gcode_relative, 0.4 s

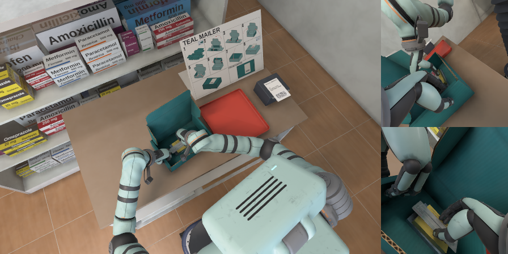R 527 -16 768, 0 -1 -100, 99 16 0, 21, tips 13 21 105, 17 54 106, 3 54 106. L 481 91 777, 0 -3 -100, -18 98 -3, 4, tips 13 -29 104, 18 -46 105, 4 -47 105. Base. Camera 177 127 1719, 38 -20 -91, -46 -89 0

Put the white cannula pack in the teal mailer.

T1 G91 G1 X0.0 Y0.0 Z0.0 A0.0 B0.0 C0.0 S35.3
T1 M100 (thumb) -0.2 -7.4 0.3
T1 M100 (index) 0.1 10.5 0.2
T1 M100 (middle) -0.1 9.2 0.2
T2 G91 G1 X0.0 Y0.0 Z0.0 A0.0 B0.0 C0.0 S0.0
